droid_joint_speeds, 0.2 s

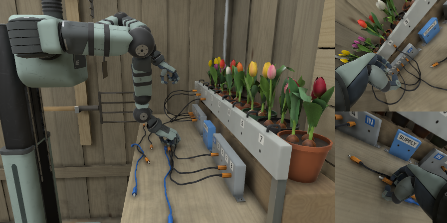R joints 93 -10 32 95 30 45 34, 468 36 803, 10 40 -91, 97 -23 0, 9, tips 15 24 91, 15 54 91, 5 37 63, -8 34 56. L joints 132 51 45 126 54 20 -23, 480 241 1032, 0 0 -100, -100 -1 0, 12, tips 14 -22 90, 14 -57 91, 6 -37 63, -8 -34 55. Torso joints 798. Base. Camera 405 -891 1198, 5 96 -26, 100 -6 -1

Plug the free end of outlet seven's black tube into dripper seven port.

[-0.06, -0.02, -0.03, -0.05, -0.03, 0.02, -0.01, 0.93, 0.000, 0.019, -0.001, 0.000, -0.005, 0.000, 0.000, 0.000, 0.000, 0.000, 0.000, 0.000, 0.00, 0.00, 0.00, 0.00, 0.00, 0.00, 0.00, 0.85, 0.000, 0.000, 0.000, 0.000, 0.000, 0.000, 0.000, 0.000, 0.000, 0.000, 0.000, 0.000, 0.000, 0.000, 0.000, 0.00]
